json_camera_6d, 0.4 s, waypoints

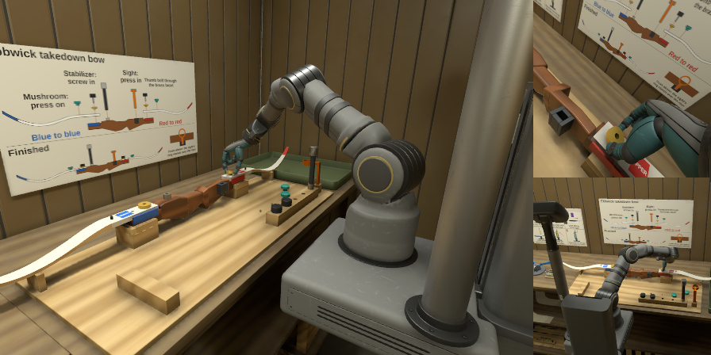R -120 -24 1026, -12 99 7, -92 -14 36, 13, tips 14 22 104, 12 57 105, 6 38 53. Base. Camera 388, 3 -96 -29
{"arm": {"position": [-0.120, -0.024, 1.026], "rotation": [-0.366, 0.024, -0.930, -0.923, -0.141, 0.359], "gripper": 0.013, "thumb": [0.014, 0.022, 0.104], "index": [0.012, 0.057, 0.105], "middle": [0.006, 0.038, 0.053]}, "base": [0.000, 0.000, 0.000]}

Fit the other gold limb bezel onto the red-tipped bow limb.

{"arm": {"position": [-0.119, -0.023, 1.029], "rotation": [-0.372, 0.083, -0.924, -0.923, -0.139, 0.359], "gripper": 0.001, "thumb": [0.014, 0.043, 0.097], "index": [0.016, 0.037, 0.099], "middle": [0.006, 0.037, 0.053]}, "base": [0.000, 0.000, 0.000]}
